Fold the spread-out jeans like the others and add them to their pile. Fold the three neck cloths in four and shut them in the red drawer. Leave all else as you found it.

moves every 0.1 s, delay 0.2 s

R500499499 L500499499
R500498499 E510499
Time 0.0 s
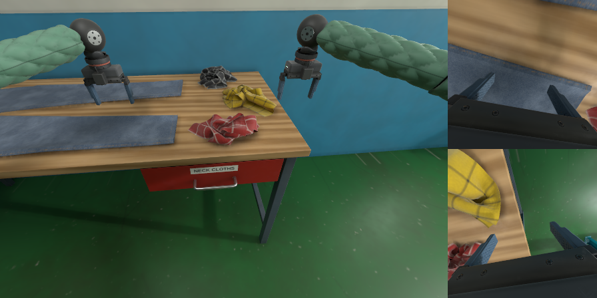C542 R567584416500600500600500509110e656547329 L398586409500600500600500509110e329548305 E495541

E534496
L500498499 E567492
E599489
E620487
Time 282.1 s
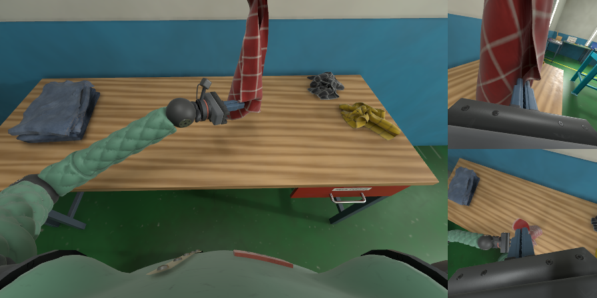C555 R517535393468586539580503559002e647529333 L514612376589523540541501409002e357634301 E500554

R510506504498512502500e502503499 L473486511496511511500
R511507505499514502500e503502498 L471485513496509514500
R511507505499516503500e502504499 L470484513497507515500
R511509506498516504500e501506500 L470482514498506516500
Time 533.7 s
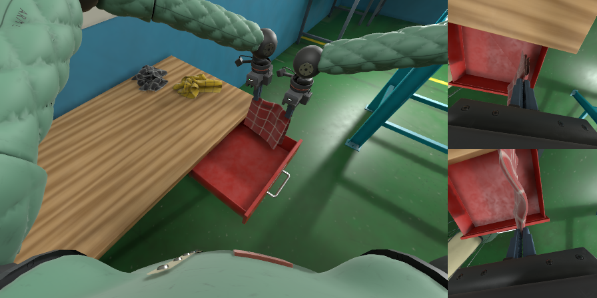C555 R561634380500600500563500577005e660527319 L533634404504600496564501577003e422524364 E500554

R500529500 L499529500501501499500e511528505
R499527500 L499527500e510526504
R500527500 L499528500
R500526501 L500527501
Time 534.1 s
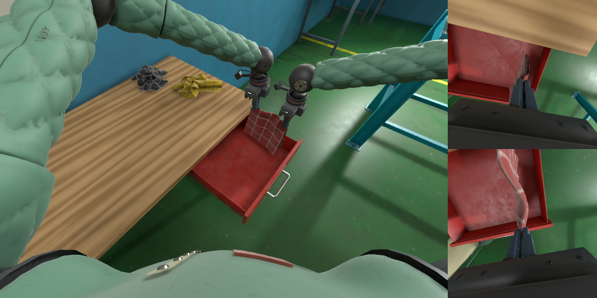C555 R562648381500600500563500577005e658535321 L533647405504600496564500577003e425532365 E500554

R500526500 L500526500
R499522499 L499522500
R499518499 L499519499e512520502
R497513497501501499500 L498513496
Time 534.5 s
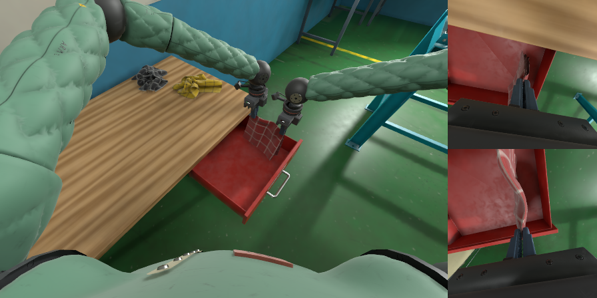C555 R562660381500600500564500577005e657542324 L533660405504600496564500577003e427541366 E500554

R495510494e496516505 L495509494501500499500
R492507490501500499500e498521503 L491507491
R490507487501500499500e497518503 L489506487501500499500
R487506485502500499500 L488506485
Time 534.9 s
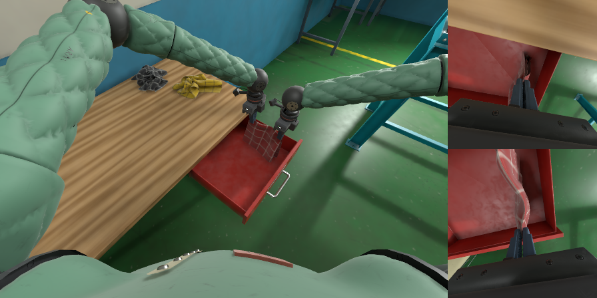C555 R561666380500600501564499577005e655547326 L532666404505600497564499577003e428544366 E500554

R486506484 L487506484501500499500
R487507484501500499500 L486508484502500499500
R488508485501500499500 L487508485502500499500
R488510485502500498500 L488509485502500498500
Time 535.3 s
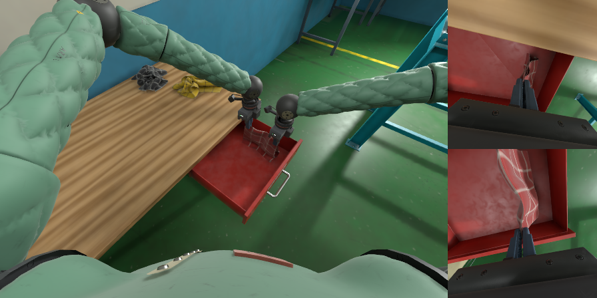C555 R556670374502600503564497577005e655551327 L527669398506600499564497577003e423544366 E500554

R488510486503500498500 L488510486502500498500
R488511485503500498500 L488511486502500498500e489516499
R487511484502500498500 L488511485503500498500
R487511486502500498500 L488512485503500498500
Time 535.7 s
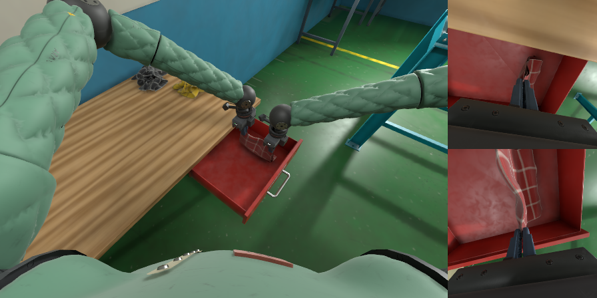C555 R551674368505600506564493577005e652555330 L522674392509600502564493577003e418544366 E500554

R488512485503500498500 L488512485503500498500
R488513485503500498500e485512512 L489512485502500498500e477533494
R488513486503500498500 L488513485502500498500e471541493
R488513486502500498500 L487514486502500497500e477532493
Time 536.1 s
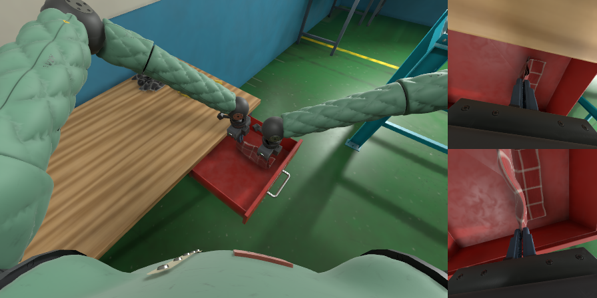C555 R546681362508599510564488576005e647560333 L517680386512599506564487576003e413547365 E500554

R489513485502500498500 L489513486503501498500e482529493
R489514486502500498500 L489515486503500498500e480533491
R489516486502500498500 L489516485503500498500e484528492
R489515487503500498500 L488515486502500498500e487521493
